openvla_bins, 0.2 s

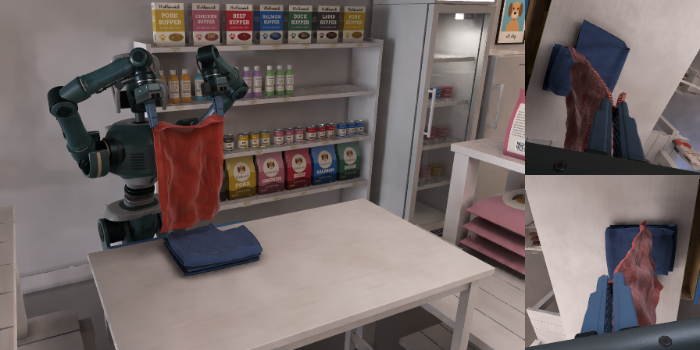R -350 -166 1505, 18 98 8, -57 4 82, 4. L -150 -214 1642, 19 98 8, 58 -5 -81, 4. Base. Camera 1723, 1 -95 -33

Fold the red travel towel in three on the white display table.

128 128 128 128 128 128 0 128 128 128 128 128 128 0 128 134 128
